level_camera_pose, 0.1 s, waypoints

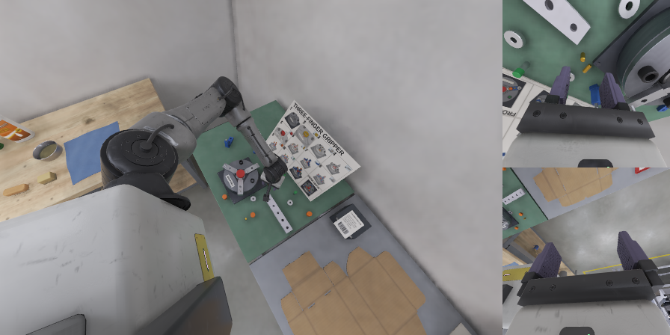R 289 221 -389, 0 100 0, 34 0 -94, 94. L 94 782 262, -1 100 0, -87 -1 50, 50. Base. Head 70 66. Camera 869, 0 91 41, 100 0 0
R572555153500600500534500406094 L523696315499600500413499550050 B500500500 E500500

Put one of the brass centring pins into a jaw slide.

L525699315499600500413499549050 B500500499
